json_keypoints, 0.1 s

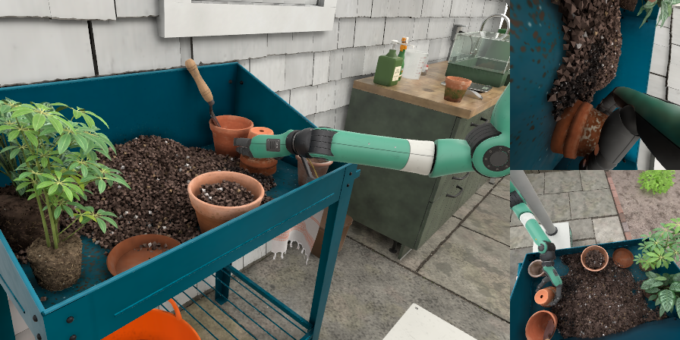R 711 166 840, 70 -61 -37, 66 75 0, 98, tips 22 -1 154, 29 121 156, 6 115 154. Camera -1 1002 1300, 59 -68 -44, -72 -68 9
{"arm": {"points": [626.8, 238.8, 885.3, 672.0, 121.2, 840.2, 749.7, 210.5, 840.6], "thumb": [21.5, -0.6, 153.5], "index": [29.2, 121.4, 156.0], "middle": [5.9, 115.0, 154.3]}}

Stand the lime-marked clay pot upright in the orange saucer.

{"arm": {"points": [626.6, 238.7, 885.5, 673.6, 123.2, 840.3, 747.7, 208.5, 840.6], "thumb": [21.5, 3.5, 153.5], "index": [29.4, 127.3, 153.8], "middle": [5.9, 109.9, 154.3]}}
